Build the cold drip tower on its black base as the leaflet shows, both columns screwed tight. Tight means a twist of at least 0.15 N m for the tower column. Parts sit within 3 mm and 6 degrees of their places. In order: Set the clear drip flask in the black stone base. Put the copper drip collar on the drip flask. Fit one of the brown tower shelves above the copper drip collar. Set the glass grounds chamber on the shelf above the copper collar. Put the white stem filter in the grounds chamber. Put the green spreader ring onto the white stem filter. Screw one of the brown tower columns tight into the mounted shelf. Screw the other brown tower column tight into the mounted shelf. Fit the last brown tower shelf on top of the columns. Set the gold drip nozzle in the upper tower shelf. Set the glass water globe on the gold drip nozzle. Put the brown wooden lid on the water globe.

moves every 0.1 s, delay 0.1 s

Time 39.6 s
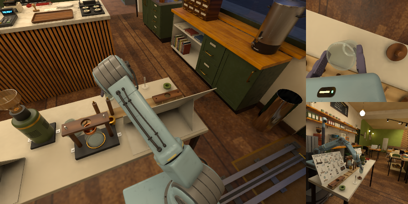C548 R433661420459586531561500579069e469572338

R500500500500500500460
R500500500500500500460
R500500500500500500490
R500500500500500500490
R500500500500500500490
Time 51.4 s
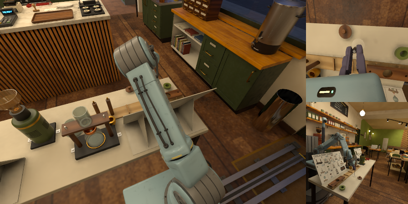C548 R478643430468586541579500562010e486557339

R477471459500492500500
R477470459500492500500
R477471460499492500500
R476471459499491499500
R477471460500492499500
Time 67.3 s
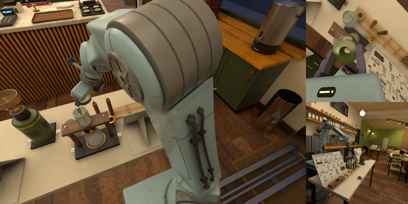C548 R432602348452587513527501596054e501523283

R492506493
hold
hold
hold
hold
R501502501
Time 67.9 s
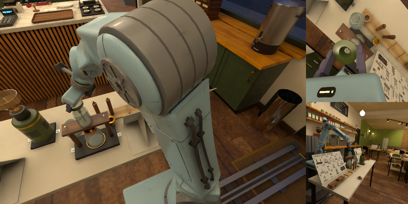C548 R428604344451586511522501597054e500523282

R501505501
R500506501
R500505501
R500505501
R500505500
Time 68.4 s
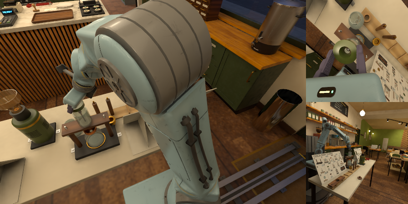C548 R428606344451586511522501597054e499524283

R500506500
R501506500
R500506500
R500505500
R500505500
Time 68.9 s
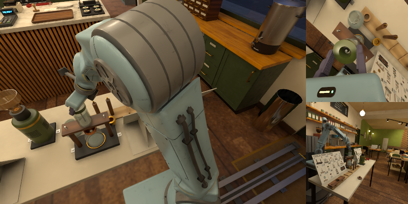C548 R428609344451586511522501597054e497524284

R500505500
R500505500
R500505500
R501505499
R500506499
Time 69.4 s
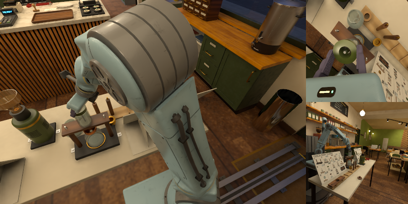C548 R428612344451586511522501597054e496525285

R500506500
R500500500
hold
hold
hold
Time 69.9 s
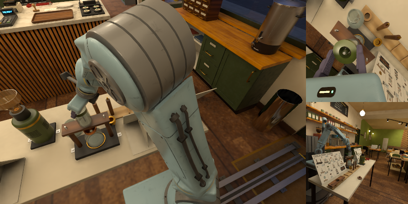C548 R428613344451586511522501597054e495525285

hold
hold
R500500500500500500512
hold
hold
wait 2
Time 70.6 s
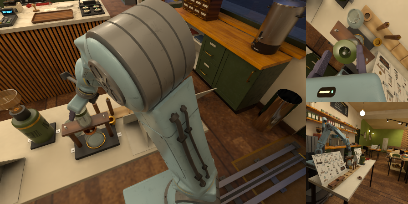C548 R428613344451586511522501597066e495525285

hold
R504491502
R508481504500499499500
R510474509501493498500
R509475515501486496500
R506485525502479494500
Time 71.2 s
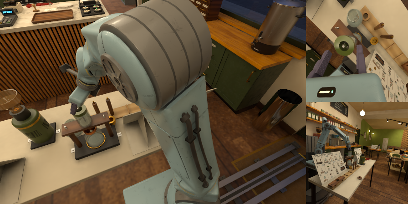C548 R431605347452587508515499599066e499524284

R503498532503473492500
R500506535502470491500
R501506535502470492500
R502507534503470492500
R502509531504470492500
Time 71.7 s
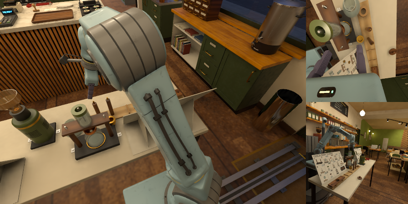C548 R433604365467594490463496593066e489531299

R501513527505470493500
R501516523505470494471
R502520519506470494500
R502524516507470495500
R501528512508470495500
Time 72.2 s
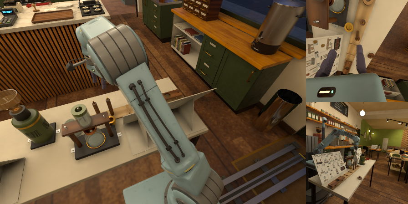C548 R434613378487598486418497557046e481542315

R501531508508471496500
R501533504508472497500
R502533502508473497500
R501527501507478497500
R500519500505484498500
